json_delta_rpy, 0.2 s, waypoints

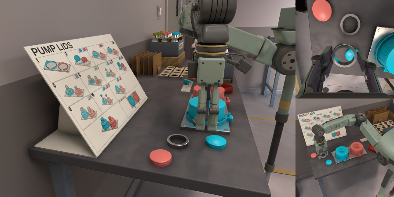R 591 332 91, 0 0 -100, -16 -99 0, 56. Base. Camera 712 797 315, 4 -94 -35, -100 -3 -2

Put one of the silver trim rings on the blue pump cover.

{"arm": {"position": {"x": -12.3, "y": -47.1, "z": 21.9}, "rotation": {"roll": -0.4, "pitch": 0.2, "yaw": -2.0}, "grip": 0.40}, "base": {"forward": -0.1, "left": 0.1, "turn_left": 0.0}}
